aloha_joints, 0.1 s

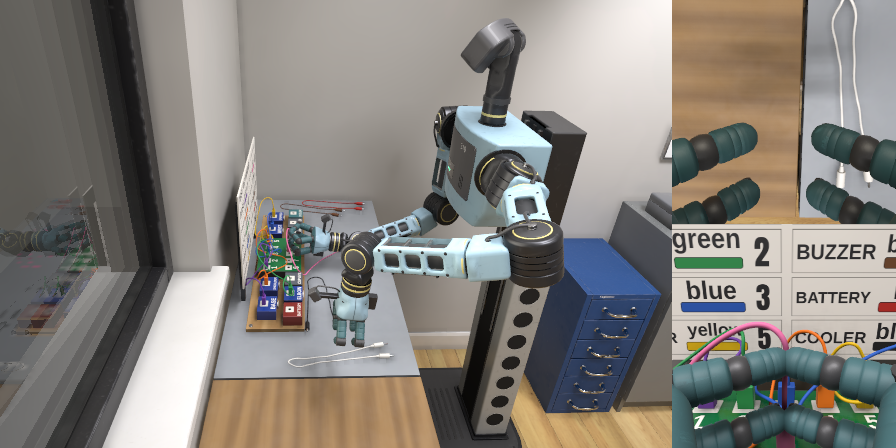R joints -4 -4 -18 83 -136 -25 -140, 576 -106 103, 99 0 12, 0 -100 1, 0, tips 19 -4 109, 19 6 109, -19 6 108, -19 -6 108. L joints 107 81 -121 112 -97 69 -58, 434 380 135, 12 0 -99, 0 -100 0, 27, tips 19 22 109, 19 -21 109, -19 -22 109, -19 21 109. Torso joints 739. Base. Camera 524 1174 854, -7 -87 -48, -100 6 4
[1.864, 1.412, -2.117, 1.948, -1.690, 1.211, -1.017, 0.24, 0.019, 0.022, 0.109, 0.019, -0.021, 0.109, -0.019, -0.022, 0.109, -0.019, 0.021, 0.109, -0.072, -0.077, -0.319, 1.450, -2.373, -0.435, -2.436, 0.00, 0.019, -0.004, 0.109, 0.019, 0.006, 0.109, -0.019, 0.006, 0.108, -0.019, -0.006, 0.108, 0.739, 0.000, 0.000, 0.000]

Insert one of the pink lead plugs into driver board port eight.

[1.864, 1.410, -2.117, 1.947, -1.689, 1.212, -1.017, 0.24, 0.019, 0.022, 0.109, 0.019, -0.021, 0.109, -0.019, -0.022, 0.109, -0.019, 0.021, 0.109, -0.068, -0.065, -0.330, 1.429, -2.375, -0.456, -2.419, 0.00, 0.019, 0.009, 0.097, 0.019, -0.012, 0.090, -0.019, -0.010, 0.093, -0.019, 0.010, 0.093, 0.739, 0.000, 0.000, 0.000]
